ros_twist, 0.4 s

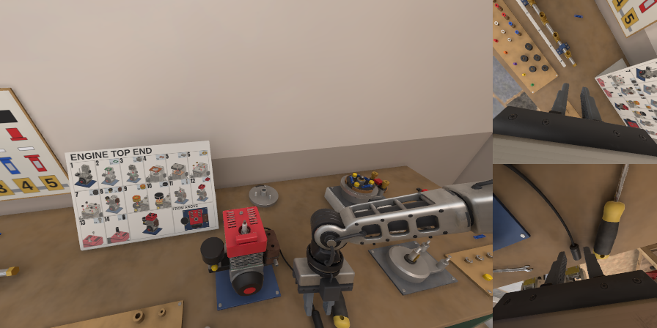R 273 -199 38, -29 3 -96, -11 -99 0, 33. L 415 513 316, 23 18 -96, 70 -72 3, 24. Base. Camera 128 -14 542, 82 -13 -55, -16 -99 0

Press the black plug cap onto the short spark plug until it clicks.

right_twist: {linear: {x: -0.015, y: 0.003, z: -0.045}, angular: {x: 0.00, y: 0.00, z: 0.00}}
right_gripper: {position: 0.034}
left_twist: {linear: {x: 0.000, y: 0.000, z: 0.000}, angular: {x: 0.00, y: 0.00, z: 0.00}}
left_gripper: {position: 0.024}
cmd_vel: {linear: {x: 0.000, y: 0.000}, angular: {z: 0.000}}
